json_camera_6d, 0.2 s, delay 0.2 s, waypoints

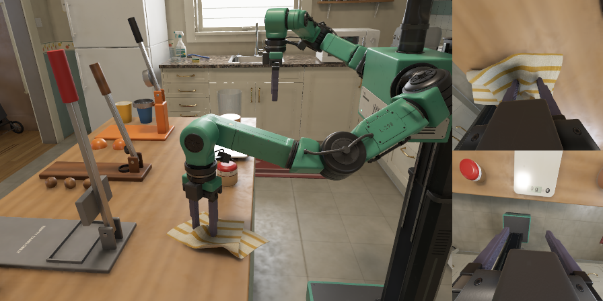R 160 -189 1069, 3 91 41, 10 -41 91, 80. L -51 181 756, 2 91 41, -85 -20 49, 39. Camera 485, -2 -91 -41
{"right": {"position": [0.160, -0.189, 1.069], "rotation": [-0.994, -0.018, 0.104, 0.102, -0.406, 0.908], "gripper": 0.080}, "left": {"position": [-0.051, 0.181, 0.756], "rotation": [-0.527, 0.357, -0.771, -0.850, -0.199, 0.488], "gripper": 0.039}}

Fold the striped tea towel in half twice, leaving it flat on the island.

{"right": {"position": [0.160, -0.188, 1.069], "rotation": [-0.994, -0.018, 0.104, 0.102, -0.406, 0.908], "gripper": 0.080}, "left": {"position": [-0.046, 0.185, 0.756], "rotation": [-0.526, 0.360, -0.770, -0.850, -0.195, 0.490], "gripper": 0.060}}
